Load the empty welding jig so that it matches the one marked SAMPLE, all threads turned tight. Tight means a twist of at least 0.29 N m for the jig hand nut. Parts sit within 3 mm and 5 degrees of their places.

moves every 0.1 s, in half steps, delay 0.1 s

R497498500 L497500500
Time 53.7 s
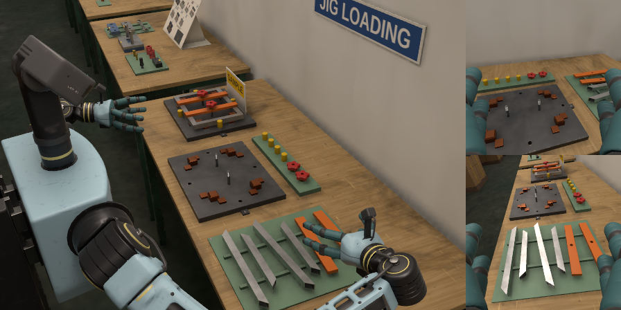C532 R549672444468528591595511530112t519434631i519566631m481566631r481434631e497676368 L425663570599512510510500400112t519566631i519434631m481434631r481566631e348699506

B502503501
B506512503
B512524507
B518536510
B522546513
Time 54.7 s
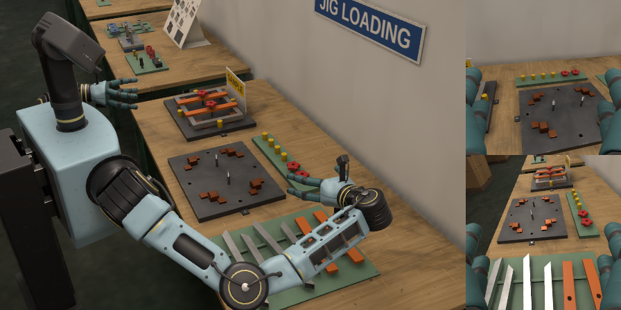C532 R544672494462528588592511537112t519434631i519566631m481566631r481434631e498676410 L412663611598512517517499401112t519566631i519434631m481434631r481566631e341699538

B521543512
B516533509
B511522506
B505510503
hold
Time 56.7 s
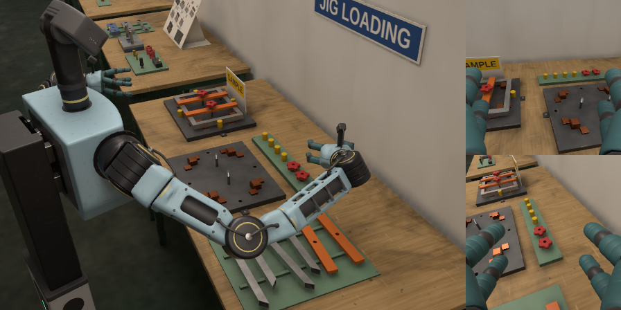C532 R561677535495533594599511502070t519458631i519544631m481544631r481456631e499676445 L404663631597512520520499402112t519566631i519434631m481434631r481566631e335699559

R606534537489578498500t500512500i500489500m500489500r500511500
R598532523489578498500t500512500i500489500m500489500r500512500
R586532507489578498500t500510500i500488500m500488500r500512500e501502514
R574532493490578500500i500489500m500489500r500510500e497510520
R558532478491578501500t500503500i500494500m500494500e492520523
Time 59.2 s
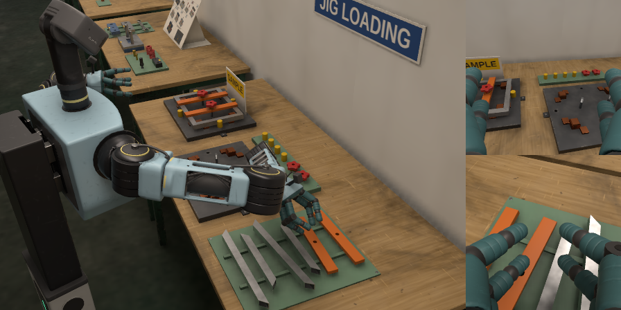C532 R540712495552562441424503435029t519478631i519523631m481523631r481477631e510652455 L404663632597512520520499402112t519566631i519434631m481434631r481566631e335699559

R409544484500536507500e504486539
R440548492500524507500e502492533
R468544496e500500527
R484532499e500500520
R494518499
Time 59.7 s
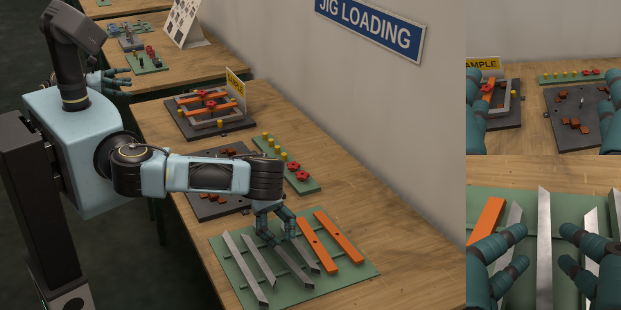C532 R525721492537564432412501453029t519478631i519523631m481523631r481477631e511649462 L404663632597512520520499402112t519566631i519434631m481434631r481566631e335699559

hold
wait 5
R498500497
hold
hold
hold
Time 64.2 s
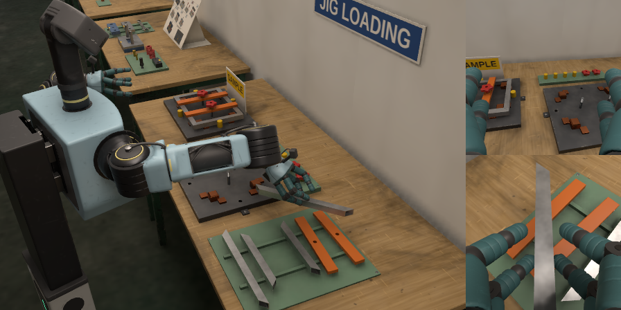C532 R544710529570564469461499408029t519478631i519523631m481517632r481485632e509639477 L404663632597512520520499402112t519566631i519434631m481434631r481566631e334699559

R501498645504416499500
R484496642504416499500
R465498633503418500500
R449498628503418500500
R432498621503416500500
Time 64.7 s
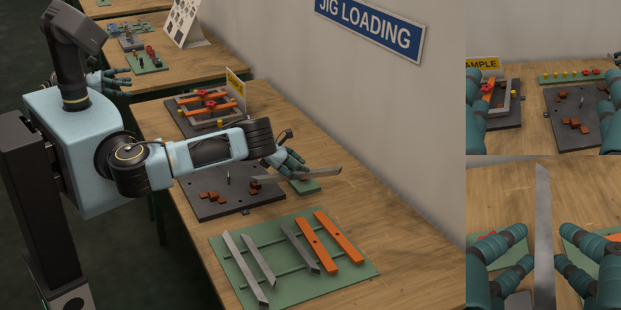C532 R543710561575564515521499402029t519478631i519523631m481517632r481485632e507638485 L404663632597512520520499402112t519566631i519434631m481434631r481566631e335699559

R417498611503416500500
R401496599503416500500
R386498585503418500500e496490508
R374498568503418500500e496488508
R364498554501418502500
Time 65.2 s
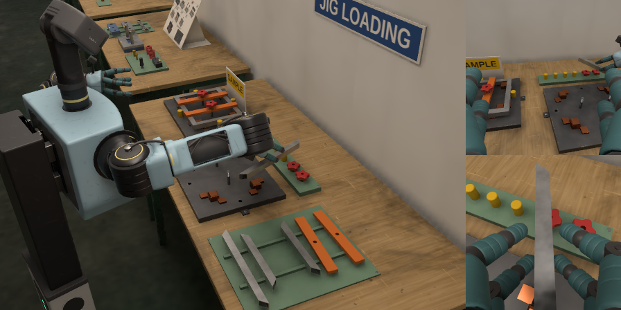C532 R523710586552564556574499432029t519478631i519523631m481517632r481485632e505638488 L404663632597512520520499402112t519566631i519434631m481434631r481566631e335699559

R356498537501420502500
R350498522501422502500e502504496
R349498506501424502500e506516488
R348498491501426502500e508522484
R350498477501428502500e506520488
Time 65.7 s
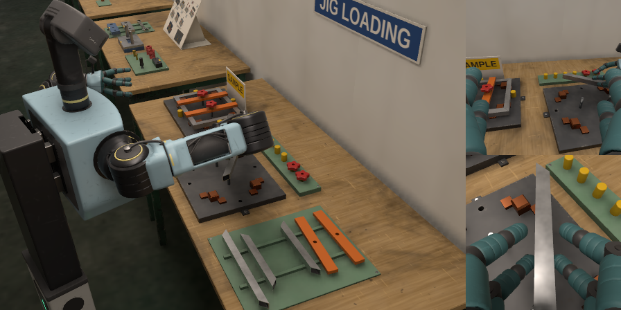C532 R491710594512564575599499485029t519478631i519523631m481517632r481485632e505637489 L404663632597512520520499402112t519566631i519434631m481434631r481566631e334699559

R353498468501432502500e502504496
R366508461501440502500e498508504
R386518459500448503500e496508508 Le500502503
R421538468500464503500e497528507 Le498500501
R453550480500478503500e498546501
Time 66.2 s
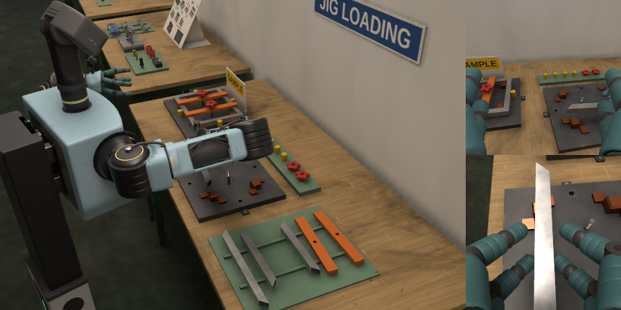C532 R461712587478565573595499530029t519478631i519523631m481517632r481485632e506640488 L404663632597512520520499402112t519566631i519434631m481434631r481566631e334699559

R479552488e497554500
R491540491e497538500
R498522494
hold
hold
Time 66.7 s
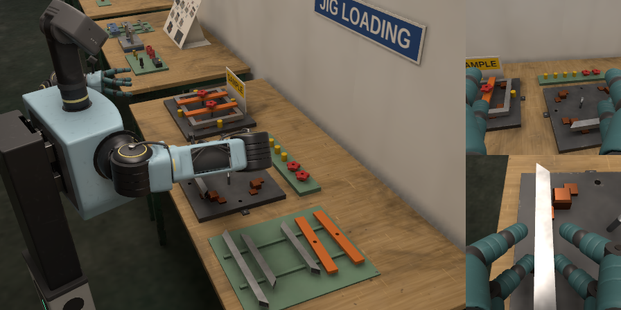C532 R457721586472564571593500536029t519478631i519523631m481517632r481485632e505649488 L404663632597512520520499402112t519566631i519434631m481434631r481566631e334699559

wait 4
R499496496
hold
hold
hold
R500502497
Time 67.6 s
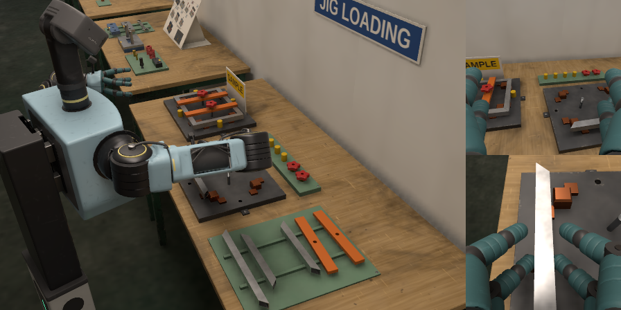C532 R457721585472564571593500536029t519478631i519523631m481517632r481485632e505649488 L404663632597512520520499402112t519566631i519434631m481434631r481566631e334699559

R503508498
R505516496e498524497
R505522496
R505524496
R503520498
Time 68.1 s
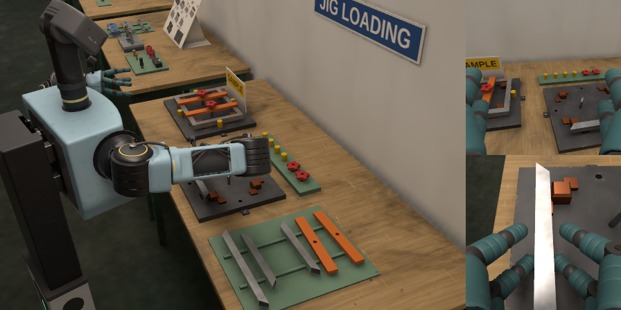C532 R458725586472564571593500536029t519478631i519523631m481517632r481485632e505652487 L404663632597512520520499402112t519566631i519434631m481434631r481566631e334699559

R503514498
R504508499
R503504498
R503502498
hold
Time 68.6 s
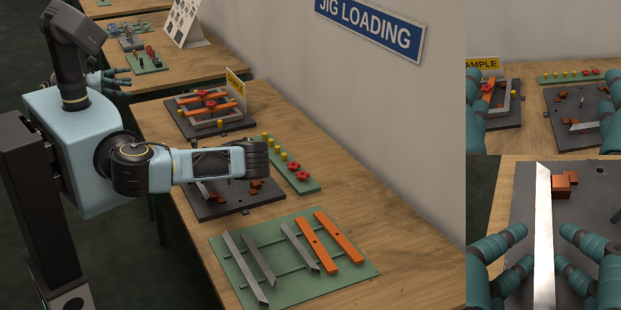C532 R459727586472564571593500536029t519478631i519523631m481517632r481485632e505654487 L404663632597512520520499402112t519566631i519434631m481434631r481566631e334699559

hold
hold
Rm500508500r500492500
Rr500493499
hold
R499500498m500505500r500495500
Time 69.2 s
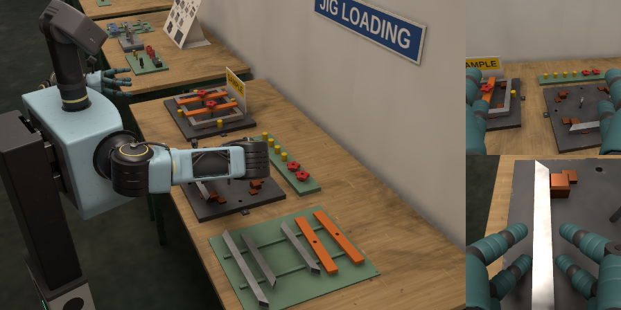C532 R459728586472564571593500536029t519478631i519523631m481522632r481479632e505654487 L404663632597512520520499402112t519566631i519434631m481434631r481566631e334699559

Rm500501499r500498500
hold
Rr500501500
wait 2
R499486498
R499470498
R500446497
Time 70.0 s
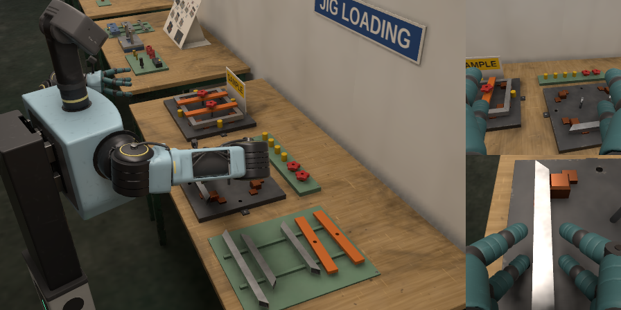C532 R459727586472564571593500536029t519478631i519523631m481524631r481478631e505654487 L404663632597512520520499402112t519566631i519434631m481434631r481566631e334699559

R499426496
R499410498
R499402498
R499402498
R499408498
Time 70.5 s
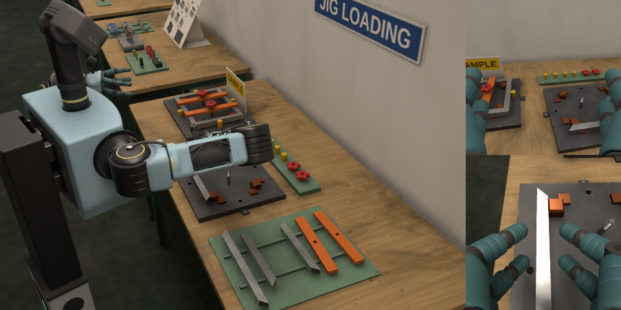C532 R459711586473564571593500536029t519478631i519523631m481524631r481478631e506641487 L404663632597512520520499402112t519566631i519434631m481434631r481566631e334699559

R499426498e490422497
R498448497e490440497
R499472496e493466500
Re496484501
R500496497
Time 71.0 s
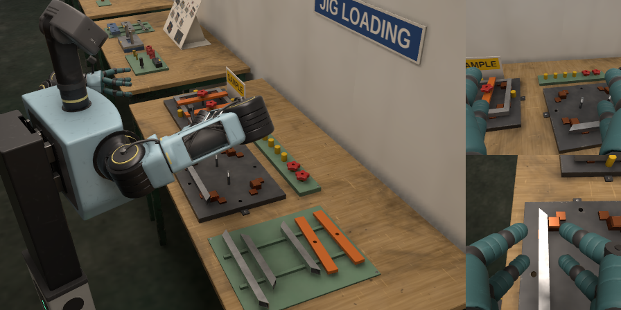C532 R459697586473564571593500536029t519478631i519523631m481524631r481478631e505626486 L404663632597512520520499402112t519566631i519434631m481434631r481566631e334699559

hold
hold
R499500498
R499510498e500512500 L500508497e501510502
R498526497e500528500 L500526497e501528502
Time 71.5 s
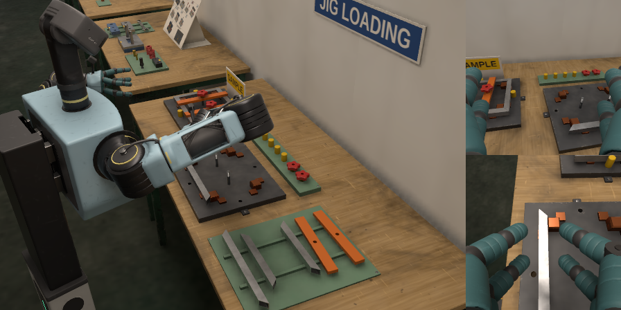C532 R459696586472564571593500536029t519478631i519523631m481524631r481478631e504625486 L404663632597512520520499402112t519566631i519434631m481434631r481566631e334699559

R499544496e500546500 L500544497e500544500
R499552496e500554500 L500552497e500552500
R500550497e500550500 L498548497e500552503
R499536498e498538501 L498536497e500540503
Re498518501
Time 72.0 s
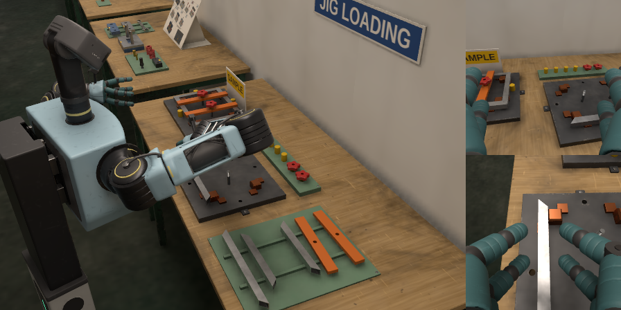C532 R459706586472564571593500536029t519478631i519523631m481524631r481478631e505634486 L404673632597512520520499402112t519566631i519434631m481434631r481566631e335707559

hold
R499500496
hold
hold
hold
hold
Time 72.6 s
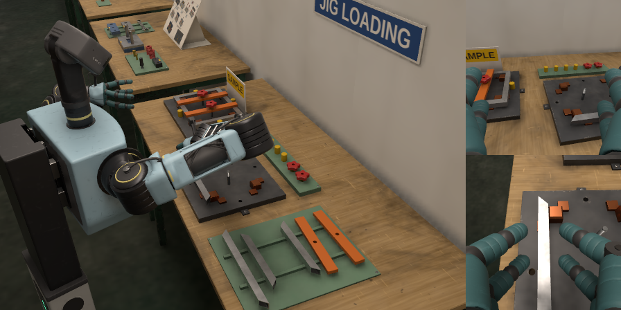C532 R459708586472564571593500536029t519478631i519523631m481524631r481478631e505637486 L404674632597512520520499402112t519566631i519434631m481434631r481566631e334710559

Re512536489
Re521572478
R500500497e525606467
Re517614468
Re507622468
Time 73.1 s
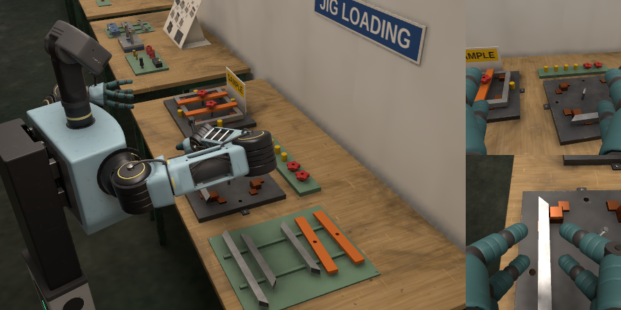C532 R458708586472565571593500536029t519478631i519523631m481524631r481478631e507647483 L404674632597512520520499402112t519566631i519434631m481434631r481566631e334710559

Re495626472
Re482626476
Re472622481
Re459620485
Re447620491
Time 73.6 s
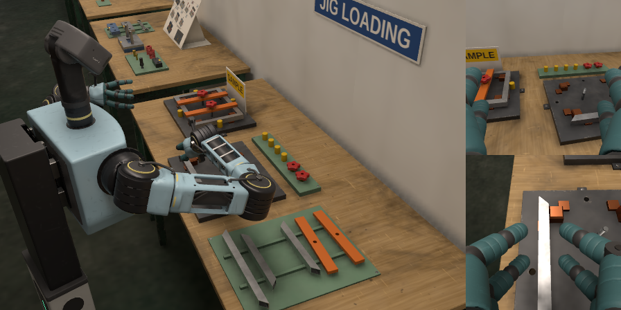C532 R459708586472565571593500536029t519478631i519523631m481524631r481478631e506673477 L404674632597512520520499402112t519566631i519434631m481434631r481566631e334710559

Re433616496
Re422612502
Re410604508
R499498498502502499500e397596515
R502498499t500498500i500502500m500501500r500498500e392582518
